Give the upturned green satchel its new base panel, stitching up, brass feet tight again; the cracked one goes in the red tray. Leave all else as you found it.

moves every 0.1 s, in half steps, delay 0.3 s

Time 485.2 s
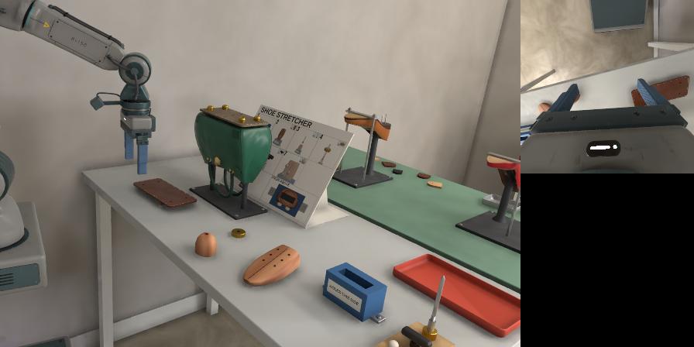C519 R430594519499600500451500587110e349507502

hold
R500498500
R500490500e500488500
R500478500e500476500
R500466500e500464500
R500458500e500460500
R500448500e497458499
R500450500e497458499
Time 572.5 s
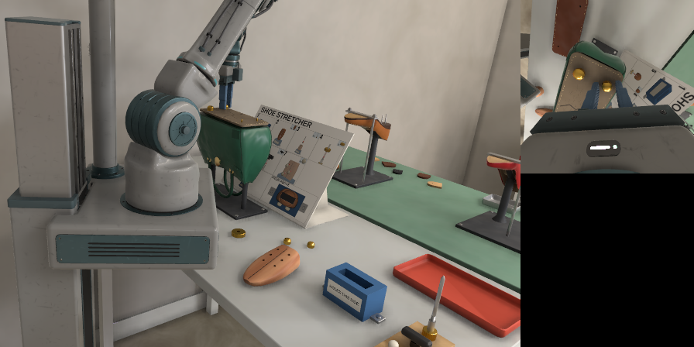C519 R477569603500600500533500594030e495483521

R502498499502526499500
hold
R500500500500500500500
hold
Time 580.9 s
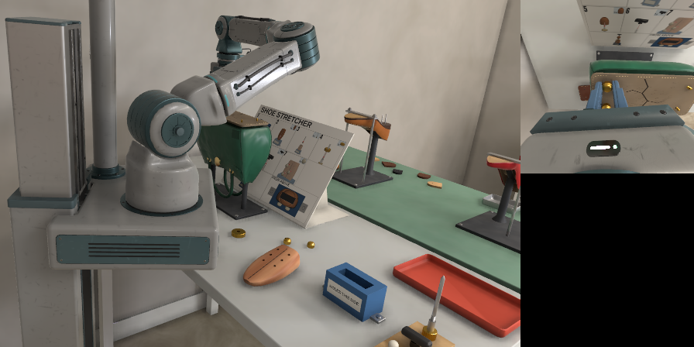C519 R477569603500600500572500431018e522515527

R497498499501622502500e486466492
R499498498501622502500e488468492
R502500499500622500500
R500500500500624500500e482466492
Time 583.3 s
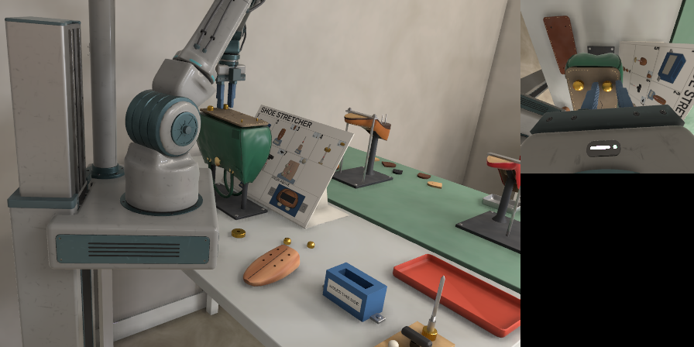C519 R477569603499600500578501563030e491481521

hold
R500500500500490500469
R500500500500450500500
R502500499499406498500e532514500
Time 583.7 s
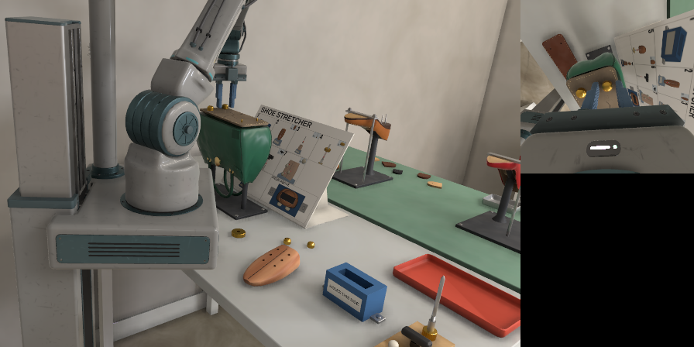C519 R477569603500600500590500544030e488479521

R502500499499382498500
R502500499500378500500
R502500499500380500500e539524500
R502500499497380499500
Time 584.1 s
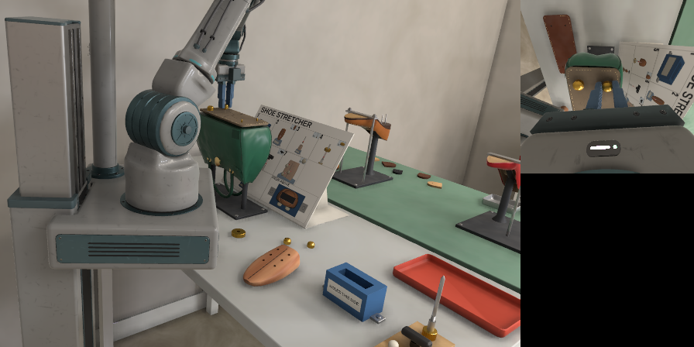C519 R476569603500600500561500580019e491480521

R502500499497378499500
R502502499499378498500e539528507
R503502501500380500500
R501502502498380501500
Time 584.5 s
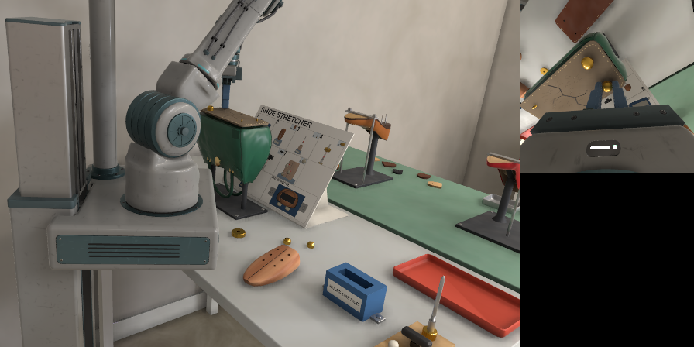C519 R476569603500600500476500597019e499485521

R501502502497378499500e535536508
R501502502499378498500
R501502502499380498500e533536507
R501502502499380498500
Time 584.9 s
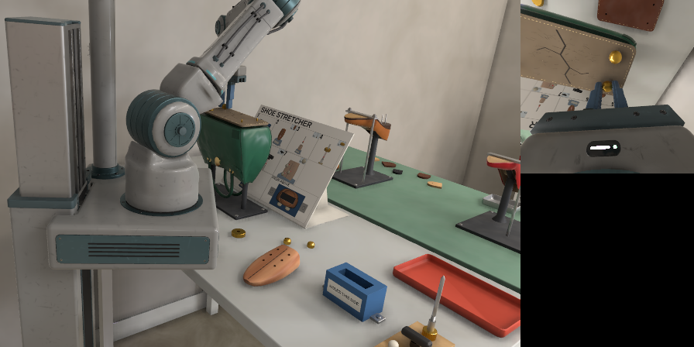C519 R476569603500600500410500543019e506491522

R501502502500378500500e527538509
R501502502500378500500
R501502502500378500500e523538509
R500502500500380500500
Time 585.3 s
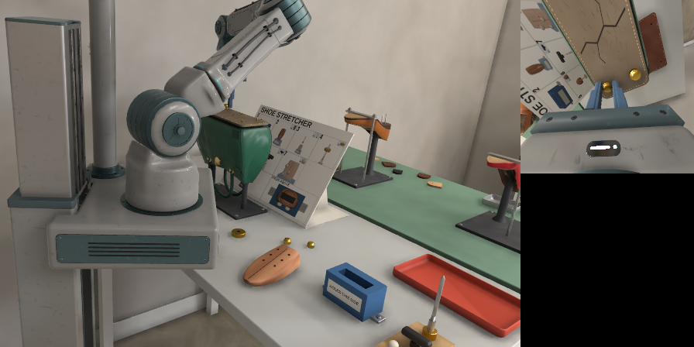C519 R477569603500600500410500457019e513498523

R498502501499380498500e521538509
R498502501499378498500
R498502501500378500500e517538511
R498502501498378501500
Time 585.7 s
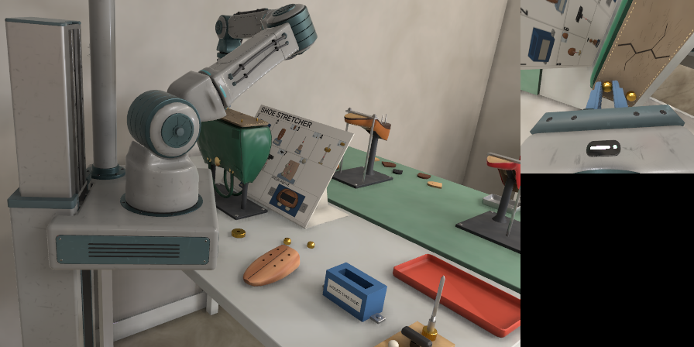C519 R477569603500600500476500403019e518505525

R498502501498378501500e512536510
R498502501500378500500
R499498498499380498500e508530510
R499494498499388498500
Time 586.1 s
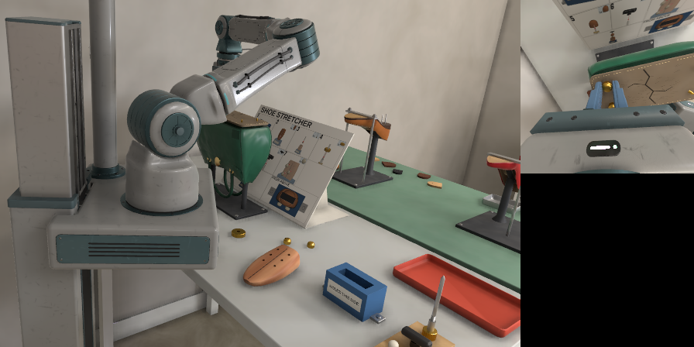C519 R477569603500600500561500421019e521513527

R500494500500428500500
R498498501500472500500
hold
hold
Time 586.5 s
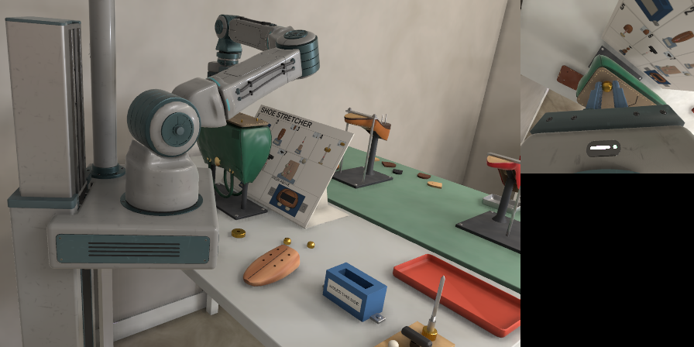C519 R477568603500600500599500484018e523519528

R501478497500506500500
R506458489500512500500e500484489
R521448466500528500500
R540450442500546500500
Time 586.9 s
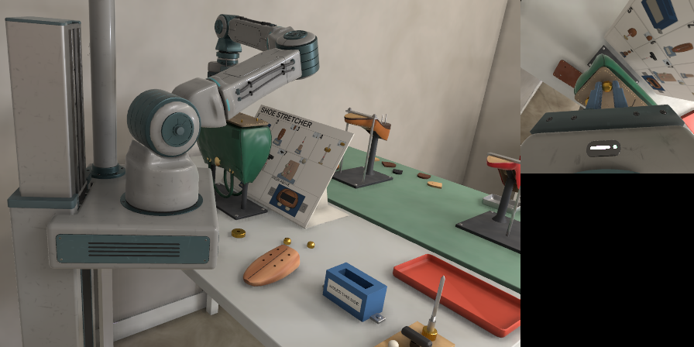C519 R477568603500600500600500496019e523519529

R558460418501564502500
R567478401501574502500e553466392
R571496396498580501500e550474385
R571510396498584501500e542474379
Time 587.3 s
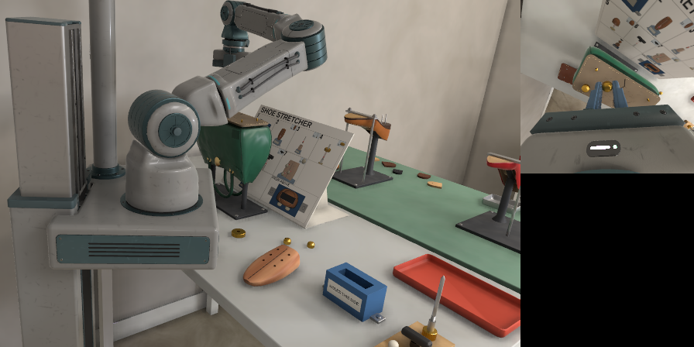C519 R483557595500600501596500470019e526513522

R570524396498590501500e531476375
R568534397498592501500e522478374
R565548400500594500500e512482380
R560560406500596500500e504484387
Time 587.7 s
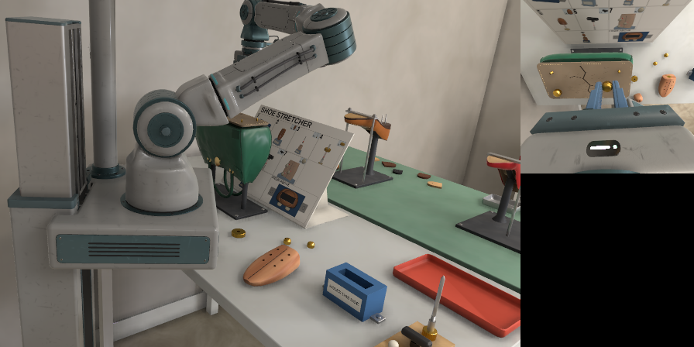C519 R497557573500600501562500422019e536506497

R556574412500598500500e498488400
R550584419500598500500e493490415
R544592423500596500500e492494428
R540594427501596502500e490496442
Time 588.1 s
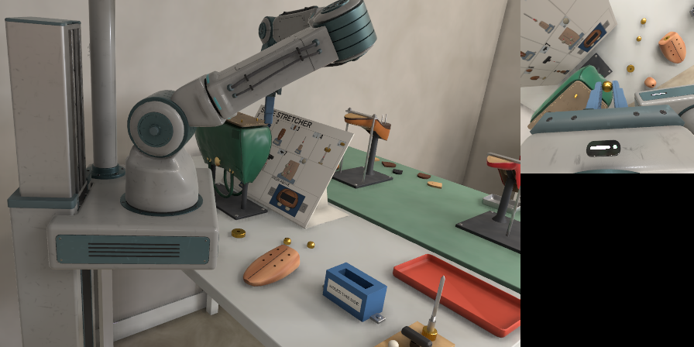C519 R511569553500600501497501400019e539502471

R540596431500596500500e493498453
R540598431500594500500e495502464
R540600431500590500500e499510468
R540598431500588500500e504518471
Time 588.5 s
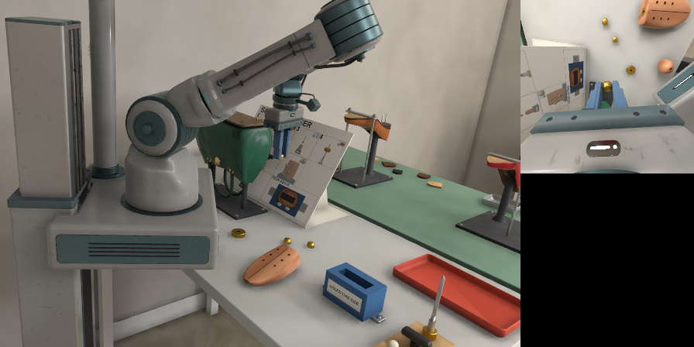C519 R520588537500600500432500427019e537501456

R538600432500584500500e512528474
R538600436500578500500e517536476
R532598445499568498500e521546481
R526594456499558498500e523554487
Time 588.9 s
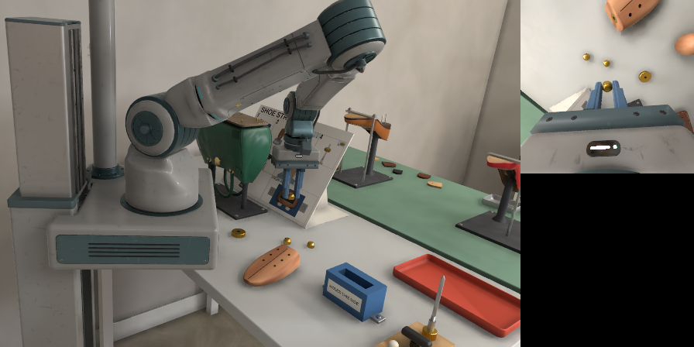C519 R529610522499600500401499484019e537503449

R515576473499538498500e522548496
R508556486500520500500
R503538497
R500524500
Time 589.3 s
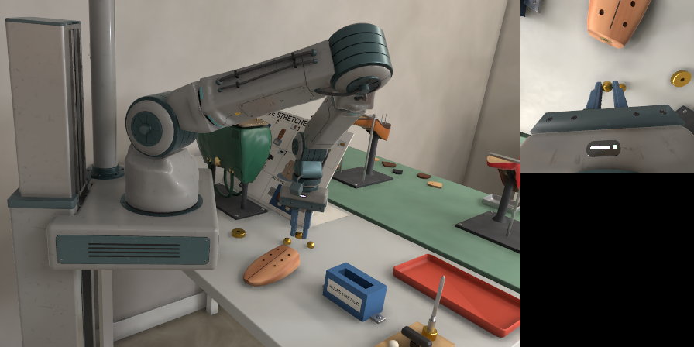C519 R535631511499600500405500531019e541513444

R500512500
hold
hold
R500500500
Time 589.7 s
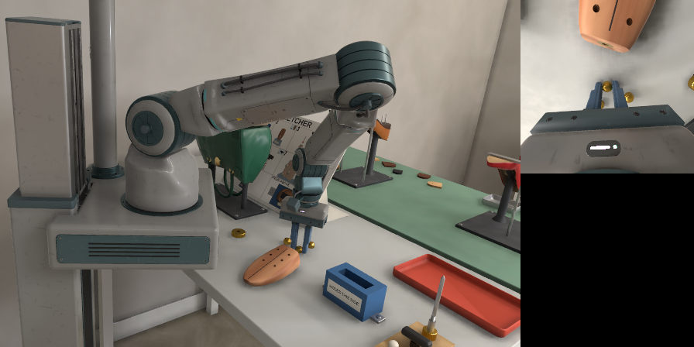C519 R536638511499600500407499536019e545520445

hold
hold
hold
R500500500500500500514
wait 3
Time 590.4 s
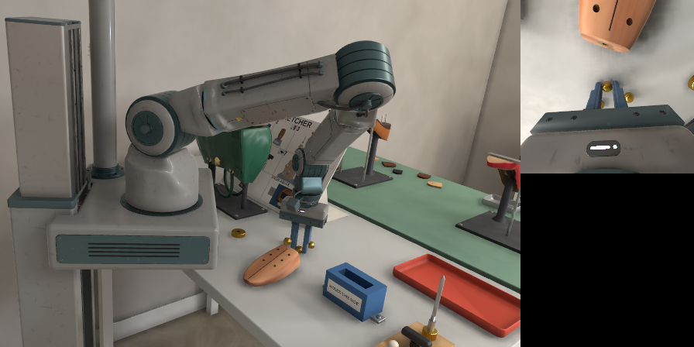C519 R536638511499600500407500536019e545520445

R500494500
R500480500
R497460503500506500500
R491440510500516500500
R484422519500526500500e474444499
